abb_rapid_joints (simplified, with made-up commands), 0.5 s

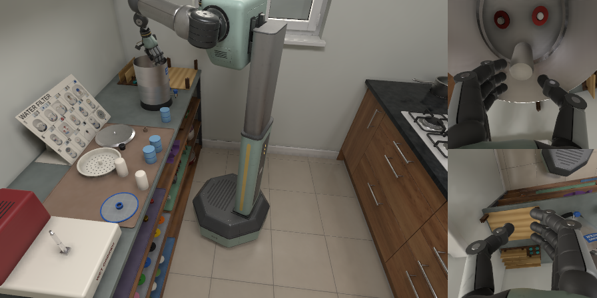R joints 141 66 -136 117 -84 17 27, 438 -404 1221, 0 -1 -100, -28 96 -1, 25, tips 0 -23 145, 23 21 147, 0 21 146, -23 20 146. L joints 99 -7 -116 55 -63 32 -35, 601 -90 1112, -8 -18 -98, 97 -23 -4, 51, tips 0 34 144, 23 -32 147, 0 -34 147, -23 -32 147. Torso joints 924. Base. Camera -417 1084 1723, 31 -69 -66, -90 -44 3
T_ROB_R: MoveAbsJ [141.5,66.5,-136.0,116.9,-84.2,16.8,27.3], v10, fine, tool0;
T_ROB_R: g_MoveTo 25.3;
T_ROB_R: Set_thumb [0.0,-22.5,144.9];
T_ROB_R: Set_index [23.0,20.8,146.7];
T_ROB_R: Set_middle [0.0,20.5,146.5];
T_ROB_R: Set_ring [-23.0,20.5,146.3];
T_ROB_L: MoveAbsJ [99.3,-7.1,-116.3,55.3,-63.3,31.5,-35.1], v10, fine, tool0;
T_ROB_L: g_MoveTo 50.6;
T_ROB_L: Set_thumb [0.0,34.3,144.5];
T_ROB_L: Set_index [23.0,-32.4,146.5];
T_ROB_L: Set_middle [0.0,-34.0,146.8];
T_ROB_L: Set_ring [-23.0,-32.5,146.7];
Set_torso [924.2];
Set_base [0.0,0.0,0.0];

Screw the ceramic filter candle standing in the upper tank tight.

T_ROB_R: MoveAbsJ [141.4,66.5,-136.1,116.8,-84.1,16.7,27.2], v10, fine, tool0;
T_ROB_R: Set_thumb [0.0,-22.3,145.0];
T_ROB_R: Set_index [23.0,20.6,146.6];
T_ROB_R: Set_middle [0.0,20.6,146.3];
T_ROB_R: Set_ring [-23.0,20.8,146.4];
T_ROB_L: MoveAbsJ [98.3,-3.6,-105.3,63.3,-70.9,14.1,12.6], v100, fine, tool0;
T_ROB_L: g_MoveTo 24.5;
T_ROB_L: Set_thumb [0.0,20.2,144.5];
T_ROB_L: Set_index [23.0,-17.0,146.6];
T_ROB_L: Set_middle [0.0,-19.2,146.8];
T_ROB_L: Set_ring [-23.0,-16.5,146.7];
Set_base [0.0,0.1,0.0];
